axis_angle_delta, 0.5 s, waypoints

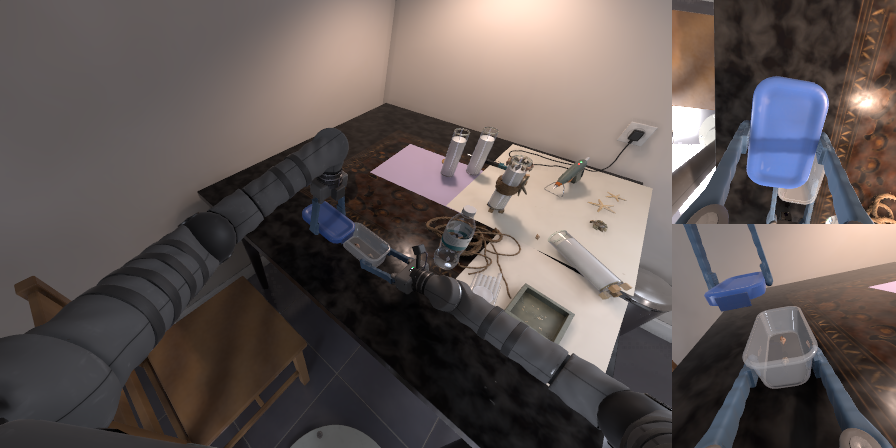R 612 -50 782, 63 71 -31, 75 -66 0, 77. L 660 103 880, 4 5 -100, 78 -62 0, 97. Camera 101 10 1429, 70 9 -71, 12 -99 0

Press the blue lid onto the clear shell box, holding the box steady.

right position: 0.0 0.0 0.0; gripper: 6.7
left position: -2.0 -11.0 -1.7; rotation: 0.41 -0.41 -0.81 3.9; gripper: 8.7
